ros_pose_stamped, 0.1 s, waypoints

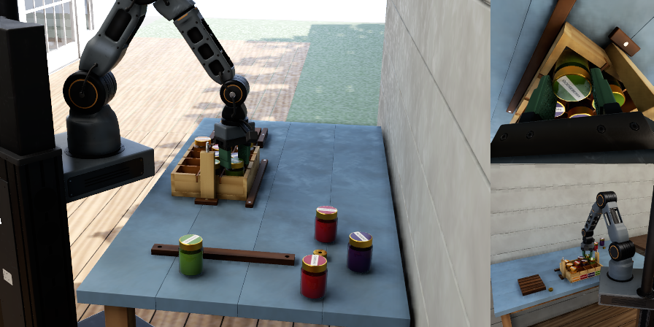R 291 -300 899, 0 0 -100, -99 15 0, 47. Base. Camera -872 -1470 1492, 67 65 -34, 70 -72 1
pose: {position: {x: 0.2910, y: -0.3000, z: 0.8986}, orientation: {x: 0.651, y: -0.759, z: -0.001, w: 0.000}}
gripper: {position: 0.0475}
base: {forward: 0.0000, left: 0.0000, turn_left: 0.000}

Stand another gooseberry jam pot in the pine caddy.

pose: {position: {x: 0.2908, y: -0.2999, z: 0.8892}, orientation: {x: 0.651, y: -0.759, z: 0.000, w: 0.001}}
gripper: {position: 0.0575}
